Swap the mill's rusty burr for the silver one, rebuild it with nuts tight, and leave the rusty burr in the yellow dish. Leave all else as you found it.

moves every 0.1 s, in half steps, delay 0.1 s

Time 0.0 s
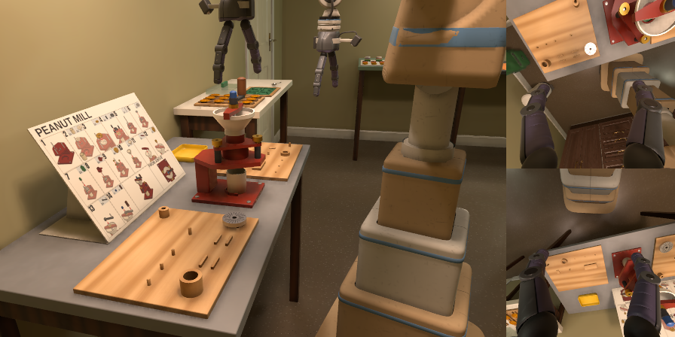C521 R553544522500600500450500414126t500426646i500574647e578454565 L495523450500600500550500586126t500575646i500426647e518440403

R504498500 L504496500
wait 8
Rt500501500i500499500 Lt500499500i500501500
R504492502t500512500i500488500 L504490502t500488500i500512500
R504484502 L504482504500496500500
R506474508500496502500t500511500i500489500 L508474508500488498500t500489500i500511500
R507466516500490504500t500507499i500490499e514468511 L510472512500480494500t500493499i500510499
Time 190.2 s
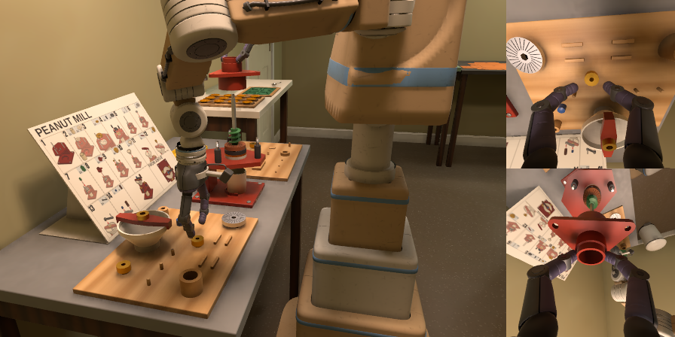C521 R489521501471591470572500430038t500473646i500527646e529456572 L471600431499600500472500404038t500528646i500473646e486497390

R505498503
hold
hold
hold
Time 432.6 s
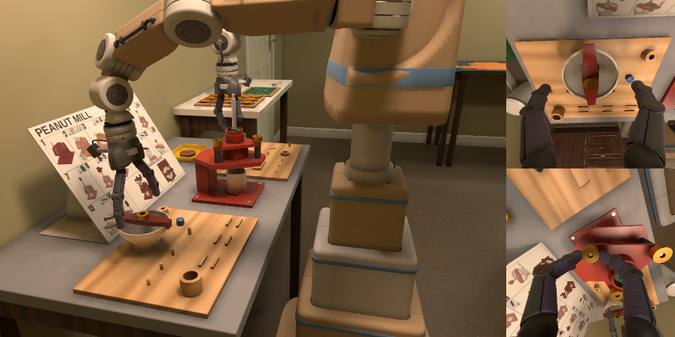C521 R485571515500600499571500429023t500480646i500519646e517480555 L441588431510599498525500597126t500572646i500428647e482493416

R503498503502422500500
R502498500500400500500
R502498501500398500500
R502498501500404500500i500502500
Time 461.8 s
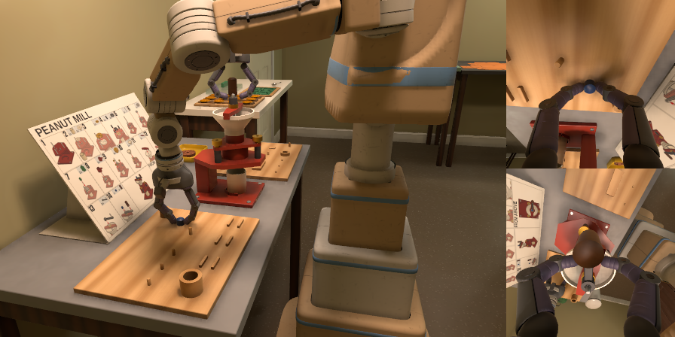C521 R489550512500600497600500505029t500476630i500522631e522461554 L456609454501599514401500512016t500515646i500482647e483504411

Lt500489495i500516493
hold
Lt500492497i500513495
Lt500495499i500508498
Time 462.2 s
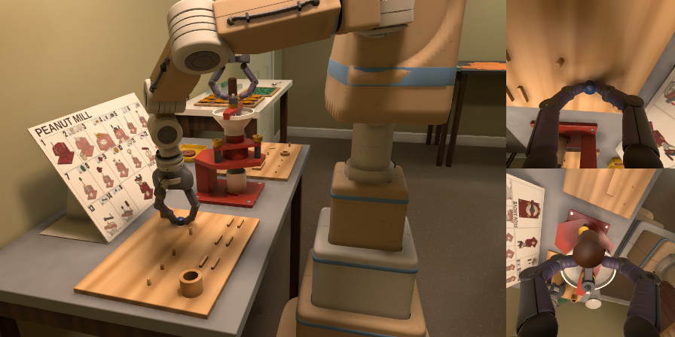C521 R489550512500600497600500505029t500477630i500522631e522461554 L457610453502599514401500512013t500514646i500484646e483504411

Lt500496499i500506498
Li500507498
R503494503
R503486503
R502472501 Li500508497
R502458501
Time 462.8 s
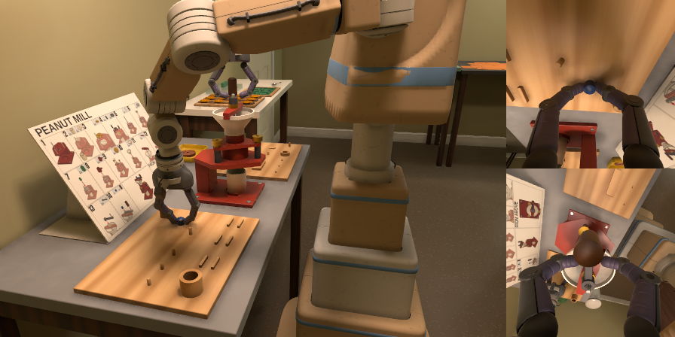C521 R489547512500600497600500506029t500477630i500522631e523460554 L457609453502599514401500512014t500514646i500484646e483504411

R503456503 L502494501
R505466503 L502486501
R504478501 L502474501i500507498
L504464499
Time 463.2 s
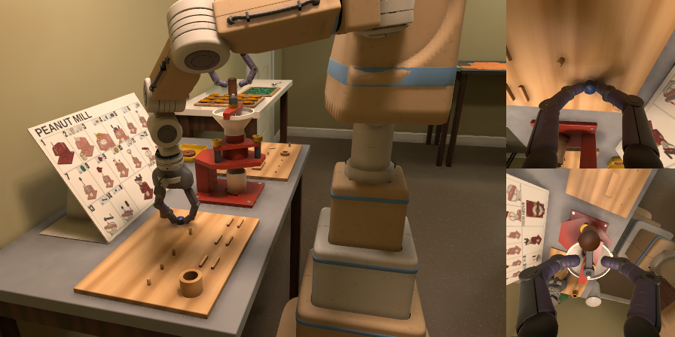C521 R489541512500600497600500506029t500477630i500522631e525456554 L456608454502599514401500512014t500514646i500484646e483502410

R503496503 L502462500
R503498503 L502468501
L502478501
L502488501
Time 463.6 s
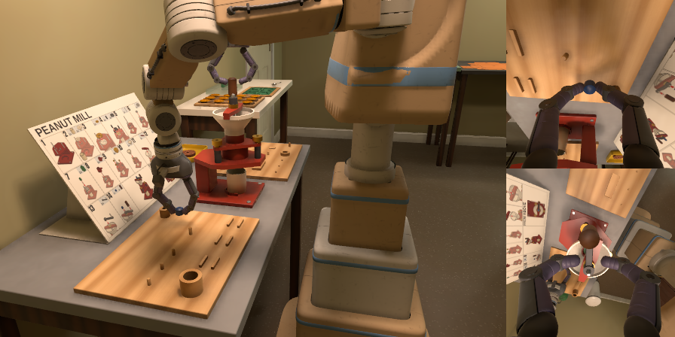C521 R489540512500600497600500506029t500477630i500522631e525456554 L456601453501599514401500512014t500514646i500484646e482498408

hold
L504496501
hold
hold
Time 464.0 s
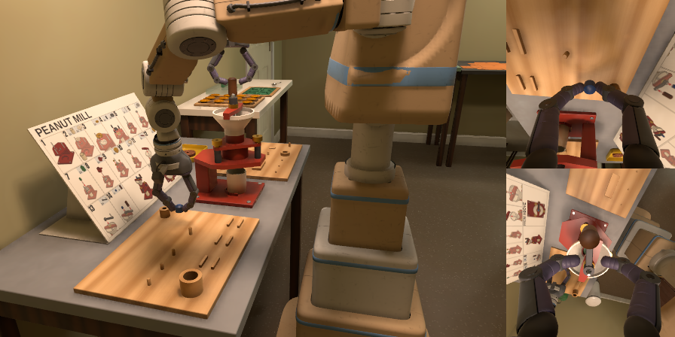C521 R489540512500600497600500506029t500477630i500522631e525456554 L457601453502599514401500512014t500514646i500484646e482498408

R504484501t500489501i500512503 L502484501
R505468503t500486509i500519514 L502468501
R507444513498502500500t500482514i500519514 L508442506500498500500
R514428521498506500500t500487512 L515422511500496500500
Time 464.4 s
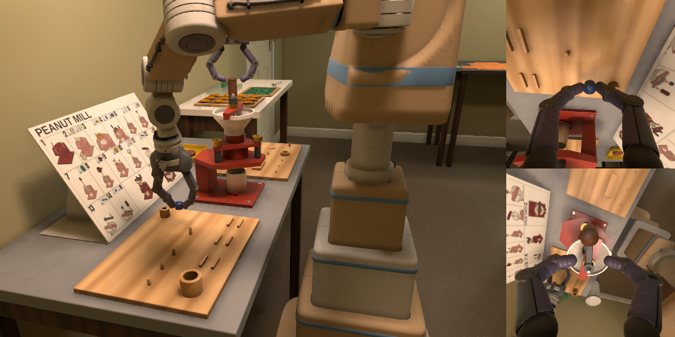C521 R489536513500600497600500505052t500466635i500535639e528452555 L457596454502599514401500512014t500514646i500484646e482494406

R524438539496512501500t500493507 L526408520500494500500i500509497
R530460554494516499500i500501501e529474559 L533404527500490498500t500494498i500510497
R527482549496514499500e527480549 L539402534500490498500t500493498i500512496
R521496534498510500500e516490533 L542404537500490498500t500492497i500513495
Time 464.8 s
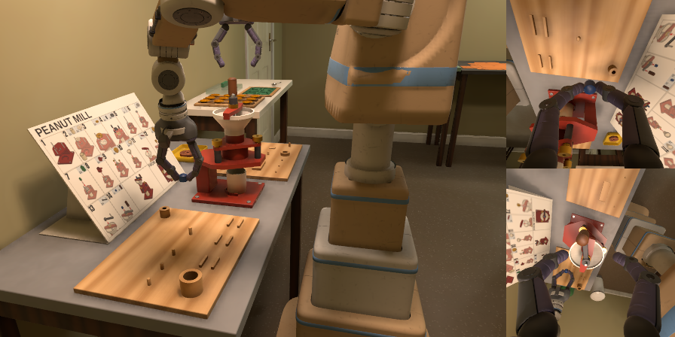C521 R493525521499600494600501496069t500457645i500543645e534446566 L462577458501599514400500506014t500514646i500484646e483482404

R520504532498510500500e511502538 L543408543500490498500t500491496i500514494
R523506544496514499500e514508556 L543412551500490498500t500489496i500516494e508446533
R535510568494520499500e526514582 L543414559500490498500i500515494e511446543
R546514587492526502500e541520601 L543418566500490498500t500490496
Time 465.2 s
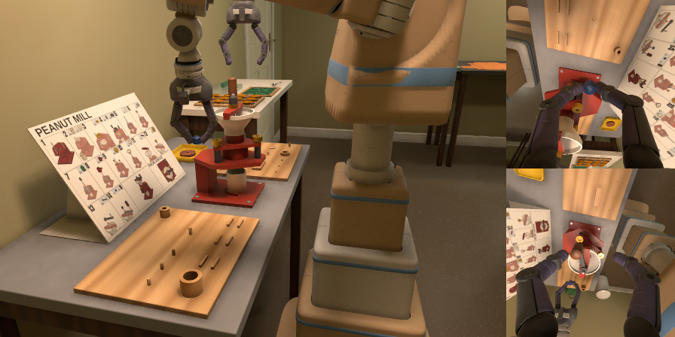C521 R497526529498600491599501487070t500457645i500543645e538447578 L471558468500599514400500499013t500514646i500485646e485470409

R553516600490530502500e558526611 L546420571500492498500
R553516596492530502500 L544426571501492498500
R545528584494526501500 L542428572502492500500t500492496i500513495e528448563
R534540564494520499500 L542430570500492500500t500495498i500508497e535446568
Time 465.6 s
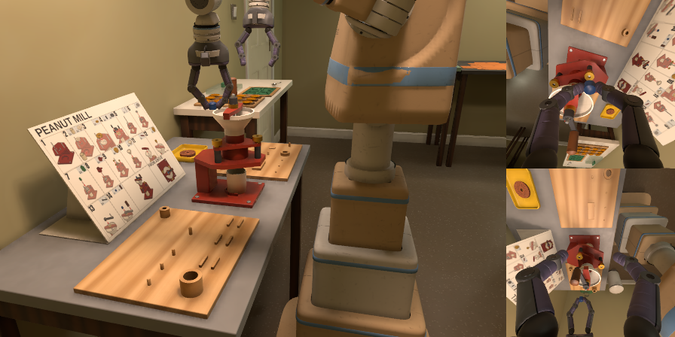C521 R509531552493599485593501464070t500457645i500543645e552453601 L481540485499599515400500491013t500514646i500485646e490460422

R521540534496512499500 L539438567500492500500t500496498i500506498e534460564
R509530510 L535450559501494498500e528474557
R501516498 L525484541501496498500
L516514525
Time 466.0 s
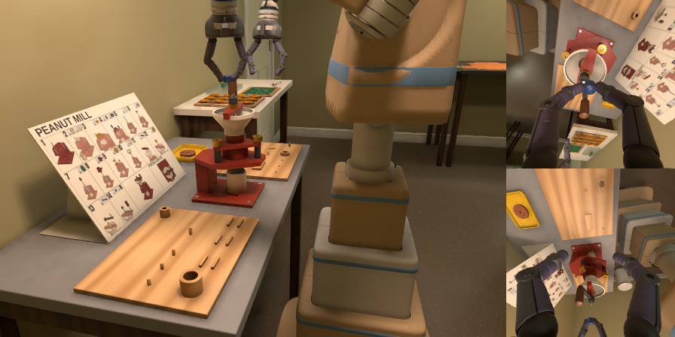C521 R511538557493598483591500459070t500457645i500543645e554458606 L487530497499599515401501487014t500515646i500484646e496453434

L509530512502498500500
L505528503
L501516498
hold
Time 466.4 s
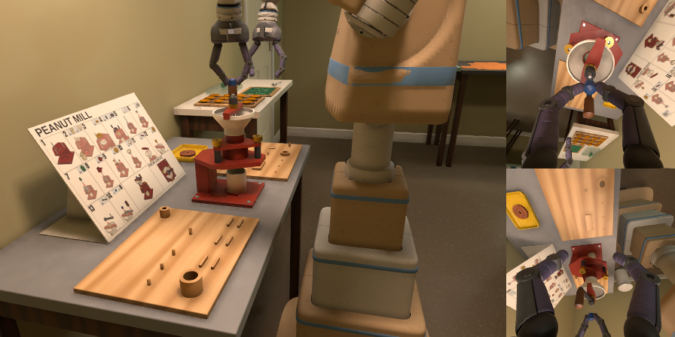C521 R511538557493598483591500459070t500457645i500543645e554458606 L489536500499599515401501486014t500515646i500484646e494457436

hold
hold
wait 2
R501496494 L501498494
hold
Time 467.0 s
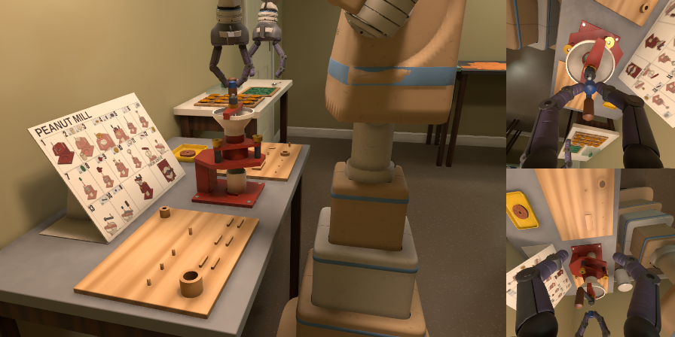C521 R511538557493598483591500459070t500457645i500543645e554458606 L488536500499599515401501486014t500515646i500484646e494457435

L502498493
R503498497
R503498497
hold
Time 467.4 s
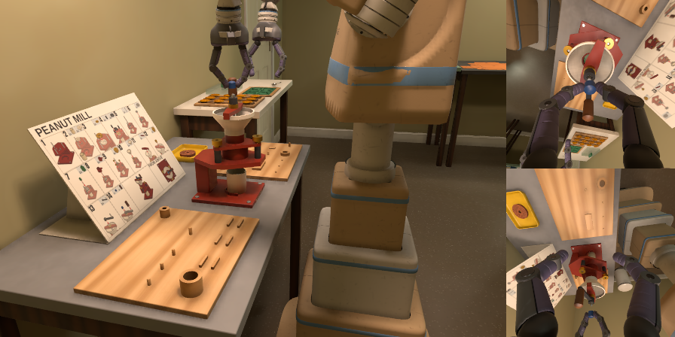C521 R511538556493598483591500459070t500457645i500543645e554458606 L488536499499599515401501486014t500515646i500484646e494457435

L501502498
L504508499
L504512499500500502500
L503514497
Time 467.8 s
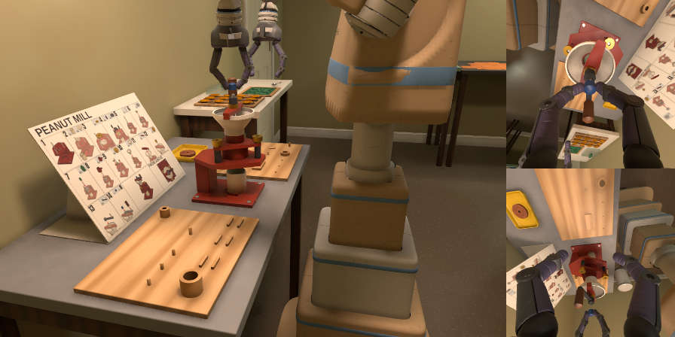C521 R511538556493598483591500459070t500457645i500543645e554458606 L489538499499599515401501486014t500515646i500484646e493458435

L503514497
L501514498
L501512498
L501508498500500500500
